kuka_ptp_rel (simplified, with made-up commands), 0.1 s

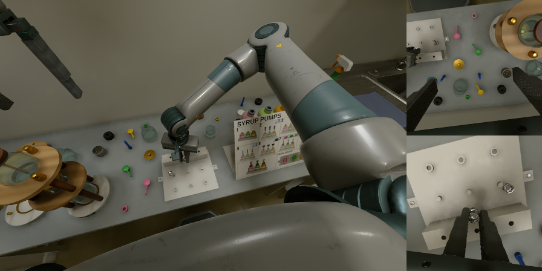R joints 93 13 -116 123 -103 67 -45, 416 -9 900, 0 0 -100, 39 92 0, 17. L joints 130 51 -99 118 -57 98 -112, 454 261 1280, 0 0 -100, 0 100 0, 128. Torso joints 774. Base. Head -15 55. Camera 125 -16 1488, 55 -15 -82, -26 -97 0

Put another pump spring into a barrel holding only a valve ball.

R: PTP_REL {A1 1.35, A2 3.26, A3 -0.02, A4 1.15, A5 1.04, A6 0.17, A7 -2.58}
R: GRIP(12.2)
L: PTP_REL {A1 0.00, A2 0.07, A3 0.00, A4 0.01, A5 -0.01, A6 0.01, A7 -0.04}
